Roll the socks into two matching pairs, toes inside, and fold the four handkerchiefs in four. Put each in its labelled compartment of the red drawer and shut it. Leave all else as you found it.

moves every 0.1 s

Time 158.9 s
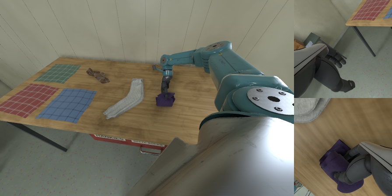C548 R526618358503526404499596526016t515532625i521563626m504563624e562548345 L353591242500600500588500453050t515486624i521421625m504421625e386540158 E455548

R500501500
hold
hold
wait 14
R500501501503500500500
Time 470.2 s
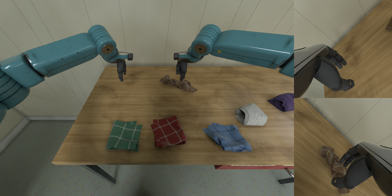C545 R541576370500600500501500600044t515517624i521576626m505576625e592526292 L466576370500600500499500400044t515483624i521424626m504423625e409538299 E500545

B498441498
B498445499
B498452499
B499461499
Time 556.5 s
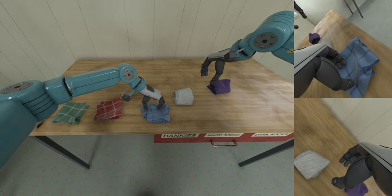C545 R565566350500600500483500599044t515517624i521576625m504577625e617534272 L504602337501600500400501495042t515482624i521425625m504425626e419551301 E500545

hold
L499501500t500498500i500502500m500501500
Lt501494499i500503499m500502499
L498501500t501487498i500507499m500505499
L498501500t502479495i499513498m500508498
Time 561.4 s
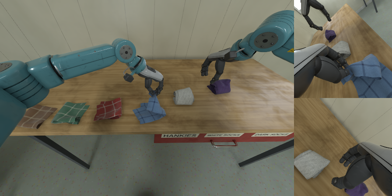C545 R565566350500600500483500599044t515517624i521576625m504577625e617534272 L505581342500600500403500475000t517455622i524442625m505442625e420539302 E500545

hold
hold
hold
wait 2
L499500500
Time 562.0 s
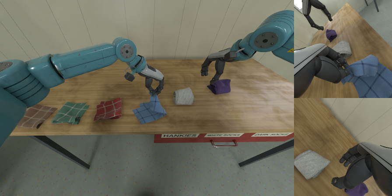C545 R565566350500600500483500599044t515517624i521576625m504577625e617534272 L505581343500600500403500474000t517455622i524442625m505442625e420538302 E500545

hold
hold
hold
L500493498e498493499
L500485496500500499500e497489499
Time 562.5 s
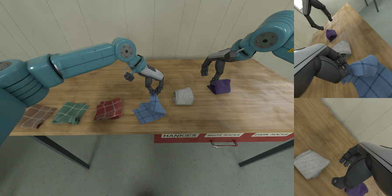C545 R565566350500600500483500599044t515517624i521576625m504577625e617534272 L505580342500600500403500474000t517455622i524442625m505442625e420537301 E500545

L500480496
L500480496500500498500
L500478497501500498500
L500476497
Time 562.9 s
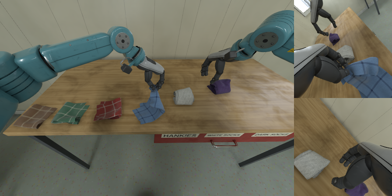C545 R565566350500600500483500599044t515517624i521576625m504577625e617534272 L505571341503600501403503474000t517455622i524442625m505442625e418533301 E500545

L500475498500500498500
L499475499500500498500
L497475500501500498500
L497474500501500497500
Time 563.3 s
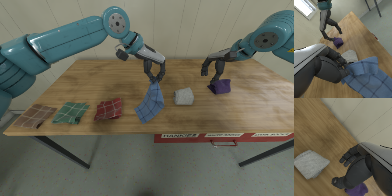C545 R565566350500600500483500599044t515517624i521576625m504577625e617534272 L504560340505600502404505474000t517455622i524442625m505442625e418529300 E500545

L495475500501500496500e495489497
L492475502501500497500
L489475503501500497500
L488477504500500496500
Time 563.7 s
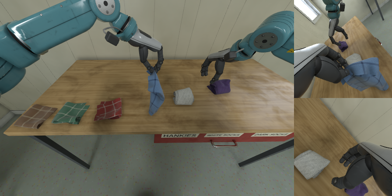C545 R565566350500600500483500599044t515517624i521576625m504577625e617534272 L501550341510599503404511474000t517455622i524442625m505442625e415526299 E500545

L487477505501500496500
L485477506501500497500
L484479507501500497500
L484481507501500497500
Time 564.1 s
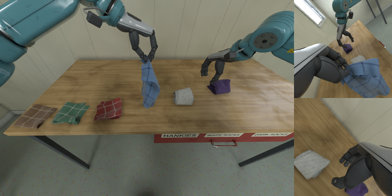C545 R565566350500600500483500599044t515517624i521576625m504577625e617534272 L496540343516599504405516475000t517455622i524442625m505442625e412524298 E500545

L484482507500500498500
L484483507500500498500
L485485507501500498500
L487488506501500498500
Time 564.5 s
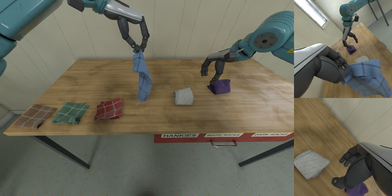C545 R565566350500600500483500599044t515517624i521576625m504577625e617534272 L489533346519598505405520475000t517455622i524442625m505442625e410522297 E500545

L492493504
Le498496498
hold
hold
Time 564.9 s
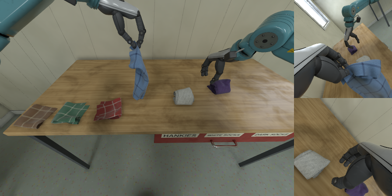C545 R565566350500600500483500599044t515517624i521576625m504577625e617534272 L487531347520598505405520475000t517455622i524442625m505442625e410521296 E500545

hold
hold
hold
hold
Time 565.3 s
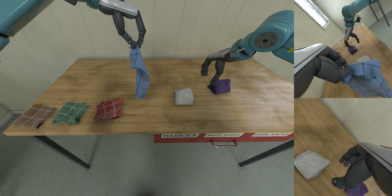C545 R565566350500600500483500599044t515517624i521576625m504577625e617534272 L487531347520598505405521475000t517455622i524442625m505442625e410521296 E500545

hold
hold
hold
hold
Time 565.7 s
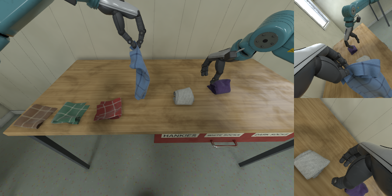C545 R565566350500600500483500599044t515517624i521576625m504577625e617534272 L487531347520598505405521475000t517455622i524442625m505442625e410521296 E500545

hold
B501502500
B502508500
B504517500
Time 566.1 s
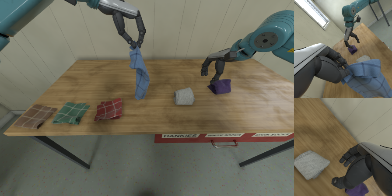C545 R565566350500600500483500599044t515517624i521576625m504577625e616534272 L487531347520598505405520475000t517455622i524442625m505442625e409521296 E500545

B507525500
B509533501
B511540501
B512547500
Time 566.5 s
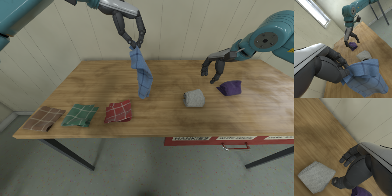C545 R565566350500600500483500599044t515517624i521576625m504577625e616534272 L487531347520598505405520475000t517455622i524442625m505442625e409521296 E500545

B514552500
B515557501
B516560501
B517563500
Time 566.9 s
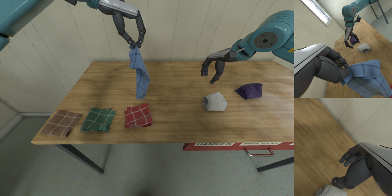C545 R565566350500600500483500599044t515517624i521576625m504577625e617534272 L487531347520598505405520475000t517455622i524442625m505442625e410521296 E500545

B517565500
B517565501
B517564501
B517563501
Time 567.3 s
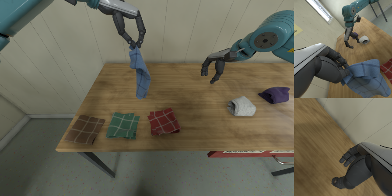C545 R565566350500600500483500599044t515517624i521576625m504577625e617534272 L487531347520598505405521475000t517455622i524442625m505442625e410521296 E500545

B516560501
B515555501
B514550500
B512545500
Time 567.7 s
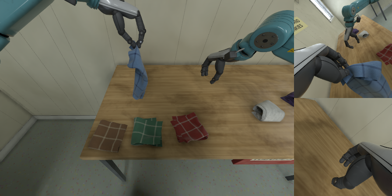C545 R565566350500600500483500599044t515517624i521576625m504577625e617534272 L487531347520598505405521475000t517455622i524442625m505442625e410521296 E500545

B510539500
B508531500
B506523500
B504515501
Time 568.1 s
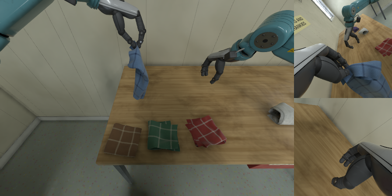C545 R565566350500600500483500599044t515517624i521576625m504577625e617534272 L487531347520598505405521475000t517455622i524442625m505442625e410521296 E500545

B502507501
hold
hold
hold
